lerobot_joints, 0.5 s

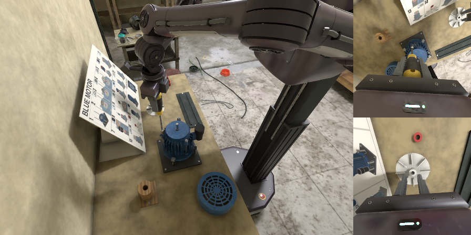R joints 75 36 -122 58 -48 9 30, 535 -337 64, 1 0 -100, -100 1 -1, 26. L joints 111 3 -117 74 -70 26 129, 542 -6 356, 1 -1 -100, -52 -85 0, 32. Torso joints 911. Base. Camera 577 473 821, -14 -65 -75, -97 25 -3
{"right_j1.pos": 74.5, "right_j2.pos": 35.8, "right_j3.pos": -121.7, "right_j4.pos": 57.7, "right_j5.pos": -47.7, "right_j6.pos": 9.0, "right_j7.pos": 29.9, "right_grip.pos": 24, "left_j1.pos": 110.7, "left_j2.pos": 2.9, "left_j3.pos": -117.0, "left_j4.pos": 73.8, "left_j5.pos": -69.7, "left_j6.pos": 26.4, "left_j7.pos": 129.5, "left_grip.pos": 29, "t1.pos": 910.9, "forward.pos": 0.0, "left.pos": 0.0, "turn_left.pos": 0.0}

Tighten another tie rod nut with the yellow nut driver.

{"right_j1.pos": 74.6, "right_j2.pos": 35.9, "right_j3.pos": -121.7, "right_j4.pos": 57.9, "right_j5.pos": -47.7, "right_j6.pos": 8.9, "right_j7.pos": 29.9, "right_grip.pos": 24, "left_j1.pos": 114.6, "left_j2.pos": 1.0, "left_j3.pos": -122.8, "left_j4.pos": 75.6, "left_j5.pos": -63.6, "left_j6.pos": 31.5, "left_j7.pos": 99.5, "left_grip.pos": 0, "t1.pos": 910.7, "forward.pos": 0.0, "left.pos": 0.0, "turn_left.pos": 0.0}
